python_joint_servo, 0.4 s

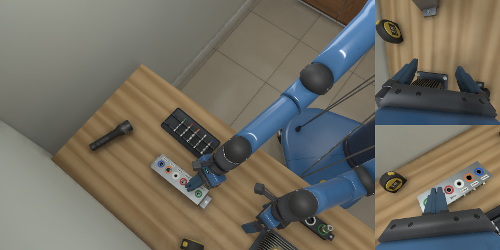R joints -35 53 41 -11 -49 -164, 743 204 81, 65 27 -71, 38 -92 0, 3. L joints 15 15 115 5 -107 110, 550 325 80, 39 2 -92, -77 -54 -34, 94. Torso joints 635. Camera 732 419 1207, 0 -35 -94, -99 10 -4
right.servo_j([-0.607, 0.919, 0.709, -0.200, -0.862, -2.854])
right.gripper.move(0.003)
left.servo_j([0.265, 0.262, 2.010, 0.084, -1.875, 1.919])
left.gripper.move(0.094)
torso.move(0.635)

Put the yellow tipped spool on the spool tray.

right.servo_j([-0.607, 0.919, 0.835, -0.181, -0.986, -2.885])
right.gripper.move(0.000)
